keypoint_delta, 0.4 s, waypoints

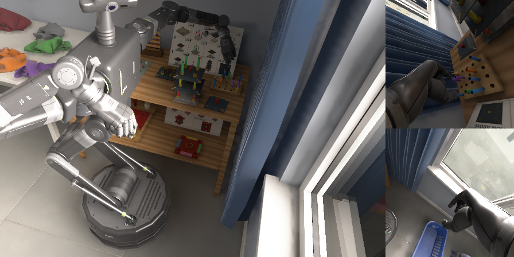R -159 597 573, 0 100 -1, 99 -1 -16, 23, tips 15 20 125, 15 73 125, 7 44 74, -10 40 66, -22 39 59. L 275 853 1421, 39 92 -4, 4 2 100, 23, tips 15 -21 125, 16 -73 126, 6 -44 74, -10 -40 66, -22 -40 59. Base. Camera 1757, 6 70 71, 100 -8 0

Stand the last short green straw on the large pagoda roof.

R500500500499500500499500500t500500500i500500500m500500500r500500500l500500500 L525543509486504514490506505t500500500i500500500m500500499r500500500l500500500 B500500500
